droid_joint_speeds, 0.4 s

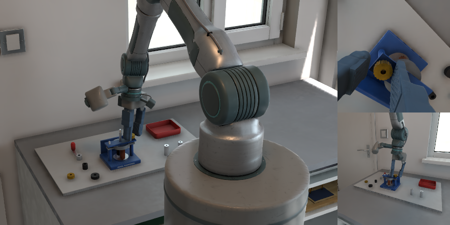R joints 2 58 92 12 34 -37, 604 13 106, -6 12 -99, -41 90 14, 32. Torso joints 370. Base. Camera -915 680 977, 80 -43 -43, -47 -88 1

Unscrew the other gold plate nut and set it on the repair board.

[-0.01, -0.06, 0.16, 0.16, -0.38, 2.06, 0.64, 0.000, 0.000, 0.000, 0.000]
